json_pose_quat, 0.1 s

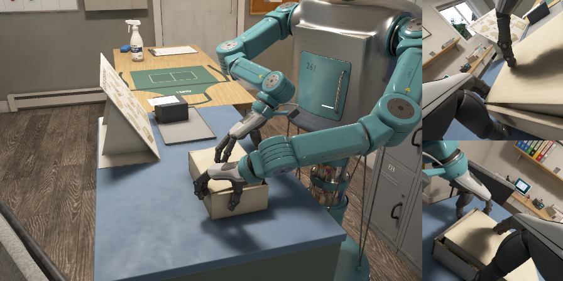R 512 89 943, 9 15 -98, 96 -29 5, 96, tips 15 -13 123, 21 107 124, 4 111 125. L 630 143 903, 8 -20 -98, -51 83 -22, 62, tips 16 -8 125, 21 -85 126, 4 -85 126. Base. Camera 1042 739 1430, -49 -75 -45, -83 55 0
{"right": {"position": [0.512, 0.089, 0.943], "rotation": [0.033, -0.798, -0.596, -0.082], "gripper": 0.096, "thumb": [0.015, -0.013, 0.123], "index": [0.021, 0.107, 0.124], "middle": [0.004, 0.111, 0.125]}, "left": {"position": [0.630, 0.143, 0.903], "rotation": [0.013, -0.268, 0.957, -0.109], "gripper": 0.062, "thumb": [0.016, -0.008, 0.125], "index": [0.021, -0.085, 0.126], "middle": [0.004, -0.085, 0.126]}, "base": [0.000, 0.000, 0.000]}

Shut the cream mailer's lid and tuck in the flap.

{"right": {"position": [0.511, 0.089, 0.935], "rotation": [0.053, -0.797, -0.597, -0.070], "index": [0.022, 0.106, 0.124], "middle": [0.003, 0.104, 0.127]}, "left": {"position": [0.631, 0.143, 0.903], "index": [0.022, -0.085, 0.125], "middle": [0.004, -0.085, 0.125]}}
